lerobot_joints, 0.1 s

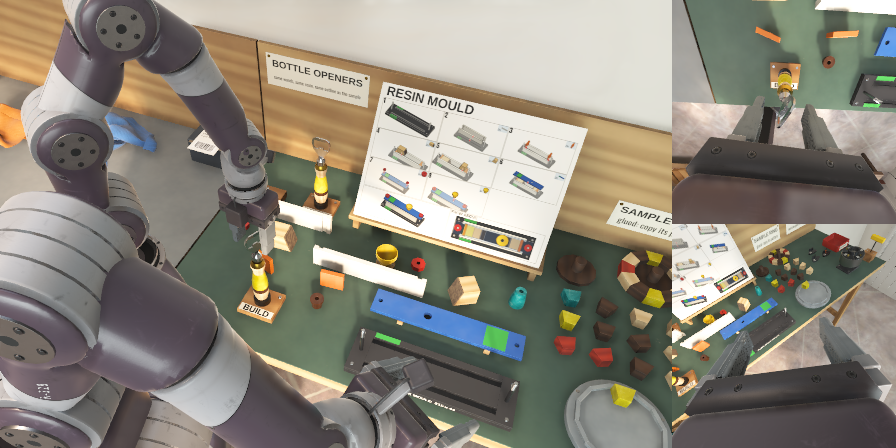R joints 31 -15 19 148 116 39 28, 382 -233 339, 81 18 -55, 24 -97 4, 94. L joints 6 -1 23 136 0 22 -148, 280 212 207, -1 0 -100, 61 -79 0, 53. Torso joints 772. Base. Camera 144 -449 961, 28 62 -73, 92 -39 2
{"right_j1.pos": 30.9, "right_j2.pos": -15.1, "right_j3.pos": 19.0, "right_j4.pos": 147.8, "right_j5.pos": 115.5, "right_j6.pos": 39.1, "right_j7.pos": 27.9, "right_grip.pos": 100, "left_j1.pos": 6.0, "left_j2.pos": -0.8, "left_j3.pos": 22.6, "left_j4.pos": 136.4, "left_j5.pos": -0.1, "left_j6.pos": 22.1, "left_j7.pos": -148.1, "left_grip.pos": 57, "t1.pos": 772.4, "forward.pos": 0.0, "left.pos": 0.0, "turn_left.pos": 0.0}

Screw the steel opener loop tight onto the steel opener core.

{"right_j1.pos": 30.8, "right_j2.pos": -15.1, "right_j3.pos": 19.1, "right_j4.pos": 147.8, "right_j5.pos": 115.7, "right_j6.pos": 39.1, "right_j7.pos": 27.8, "right_grip.pos": 100, "left_j1.pos": 5.3, "left_j2.pos": -0.8, "left_j3.pos": 22.8, "left_j4.pos": 136.1, "left_j5.pos": -1.2, "left_j6.pos": 22.6, "left_j7.pos": -117.8, "left_grip.pos": 57, "t1.pos": 772.6, "forward.pos": 0.0, "left.pos": 0.0, "turn_left.pos": 0.0}
